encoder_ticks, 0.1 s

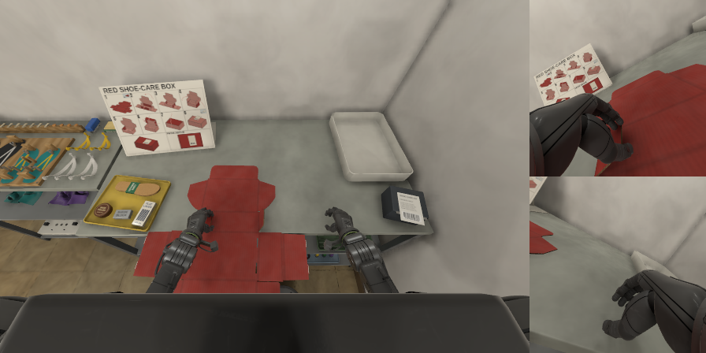R joints -29 19 -4 112 0 -27 35, 382 -231 40, 32 20 -93, 94 -19 28, 30, tips 12 18 104, 18 61 105, 3 61 105, -11 61 102, -23 63 92. L joints -29 17 -10 114 -12 -30 44, 379 194 42, 32 -19 -93, -94 -19 -28, 30, tips 13 -18 104, 17 -60 106, 3 -60 106, -10 -61 102, -23 -63 92. Torso joints 854. Base. Head 0 56. Camera 121 -1 712, 56 0 -83, 0 -100 0
1717,2261,1998,3327,2048,1738,2448,30,12,18,104,18,61,105,3,61,105,-11,61,102,-23,63,92,1723,2240,1935,3345,1912,1708,2548,30,13,-18,104,17,-60,106,3,-60,106,-10,-61,102,-23,-63,92,854,0,0,2048,2048,2685

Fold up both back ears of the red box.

1715,2273,1995,3351,2053,1720,2445,30,12,18,104,18,61,105,3,61,106,-11,61,102,-23,63,92,1724,2240,1936,3343,1912,1706,2549,28,12,-18,104,16,-60,105,4,-59,105,-10,-61,102,-23,-63,91,854,0,0,2048,2049,2684
